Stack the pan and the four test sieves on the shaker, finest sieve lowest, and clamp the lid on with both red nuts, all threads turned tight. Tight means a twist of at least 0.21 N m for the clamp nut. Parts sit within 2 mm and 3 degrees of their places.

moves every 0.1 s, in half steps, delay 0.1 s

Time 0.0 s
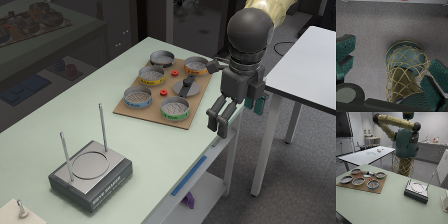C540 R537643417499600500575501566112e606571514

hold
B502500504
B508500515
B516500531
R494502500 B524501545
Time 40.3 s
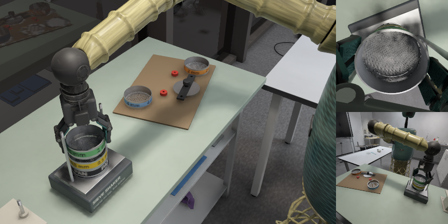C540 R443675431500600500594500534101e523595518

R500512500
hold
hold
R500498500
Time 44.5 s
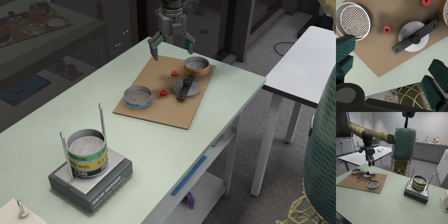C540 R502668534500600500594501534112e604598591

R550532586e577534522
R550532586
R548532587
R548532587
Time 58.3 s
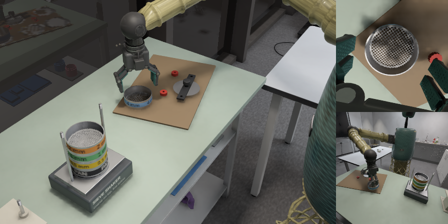C540 R470697525500600500594500534112e572608579

R499542499
R501538499
R501528499
R501516499
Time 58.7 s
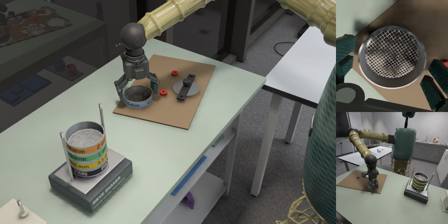C540 R470706525500600500594500534112e570612578

hold
hold
R500498500500500500483
hold
hold
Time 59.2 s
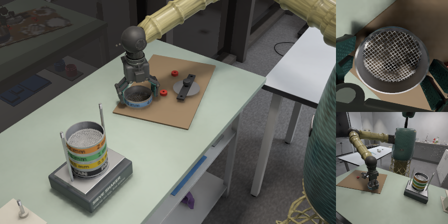C540 R470708525500600500594500534112e570612578

hold
hold
hold
hold
hold
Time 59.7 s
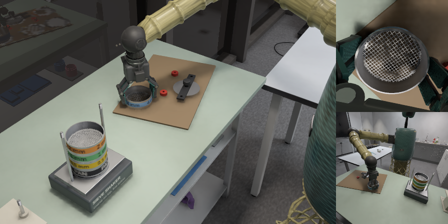C540 R470708525500600500594500534101e570612578

hold
R500500497500500500492
hold
hold
R500500500
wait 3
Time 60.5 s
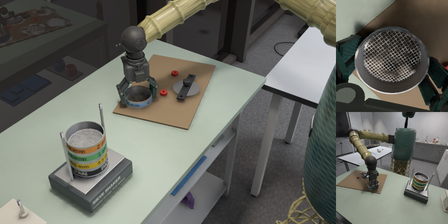C540 R470708525500600500594500534101e570612578

hold
R500502500
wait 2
R500482500e506496503
R500458500e510488504
R499426493e510472502
R495404483
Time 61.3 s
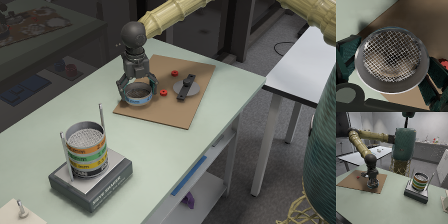C540 R470702525500600500594500534101e571611579

R489400466
R485406447
R480420430
R477430419
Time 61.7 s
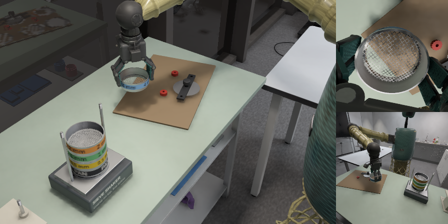C540 R468681516500600500594500534101e570602576

R476436415
R476436412
R476438412
R476438412e454472450
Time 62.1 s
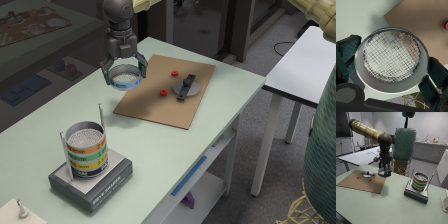C540 R462668498500600500594500534101e561593567

R477440413e455474448
R474440413e457468444
R476440412e456468440
R474444408e456472437
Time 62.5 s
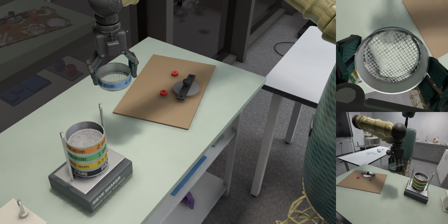C540 R457654479500600500594500534101e551587555

R474452405e453476431
R473462403
R472470399
R470480398
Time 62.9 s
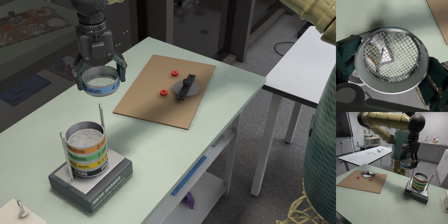C540 R451645458500600500594500534101e541581540

R472490396
R473500401
R478508423
R487512449
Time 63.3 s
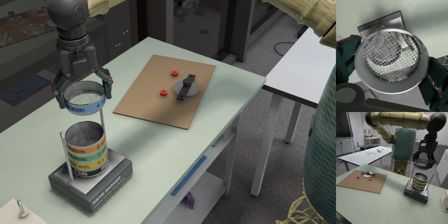C540 R445643436501600500594499534101e530580522

R493508476
hold
hold
hold
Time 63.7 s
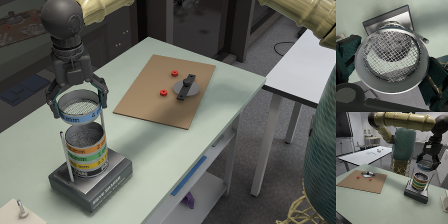C540 R444645431500600500594500534101e527581517

R500518500
R500538500
R500560500
R500572500
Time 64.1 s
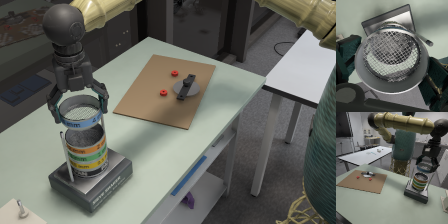C540 R443650431500600500594500534101e527583517

R501562499
R501542499
R500526500
R500520500
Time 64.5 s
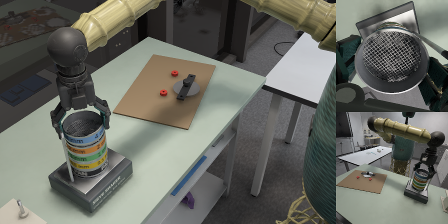C540 R444663431500600500594500534101e525589518

R500512500
hold
hold
R500500500
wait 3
R500500500500500500511
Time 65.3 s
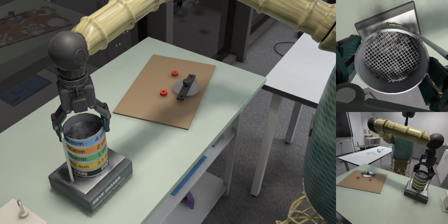C540 R443664431500600499594500534101e524590518

hold
hold
hold
R501492499
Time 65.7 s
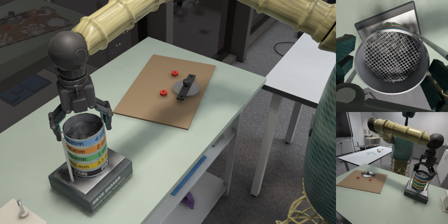C540 R443664431500600499594500534112e524590518

R501476499
R500452500
R501424501
R507408507500500500460
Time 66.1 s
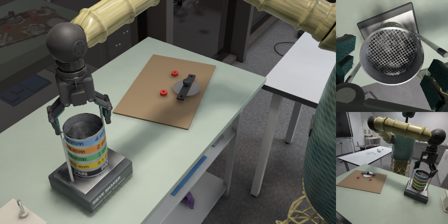C540 R443657431500600500594500534112e525587518

R518408524501500499460
R529426547501496499460
R541456568500492500460
R553488583500490500478
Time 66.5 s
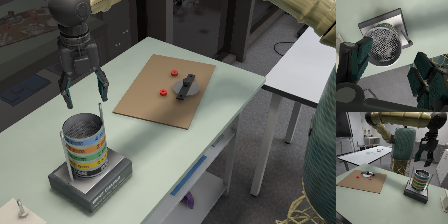C540 R448639438500600500593500536065e531578522

R557510590500488500500
R555520588501488499500
R555528586500488497500
R555532583500488497500
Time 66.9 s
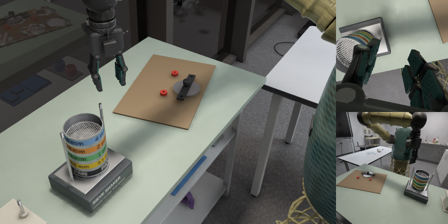C540 R460642457499600500590501544050e543578541

R554536584500488497500
R553538583500488500500
R553540583500488500500
R553540583500488497500
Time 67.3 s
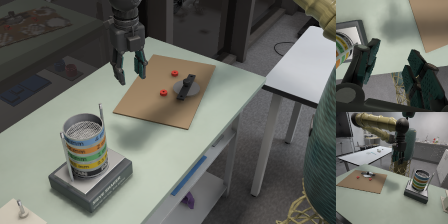C540 R472650476499600500585501552050e556583558

R551538581500488497500
R553540580501486499500
R554540581501486499500e570538560
R553538583500488500500e571540556
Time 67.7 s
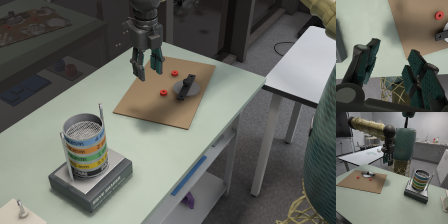C540 R484658494500600500580500560050e570588572

R551538581500490500500
R553538580501488499500
R553538580501488499500
R551540581499488499500
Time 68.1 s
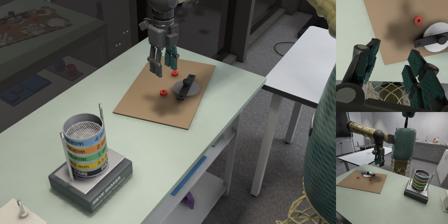C540 R495667512500600500574500567050e587596584

R551538581499488499500
R553538580501488499500
R553538580501488499500e582538529
R548546576500488500500
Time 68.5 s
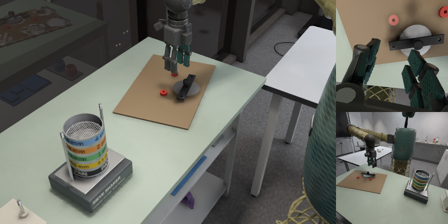C540 R506676530500600500568500574050e605603592

R542564566500488500500
R530570549501490499500
R515560524
R506544506
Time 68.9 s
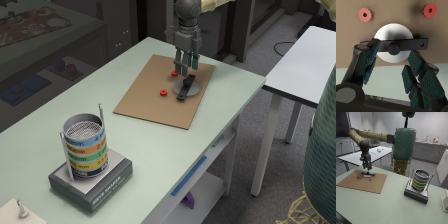C540 R514689543500600499561500579050e619611596

R500520500
hold
hold
hold
hold
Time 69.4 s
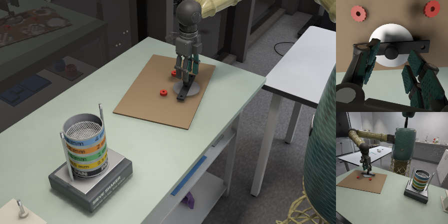C540 R515693543500600500562500579050e619613597

R501500499
R500498497
hold
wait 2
R500514500500500500492
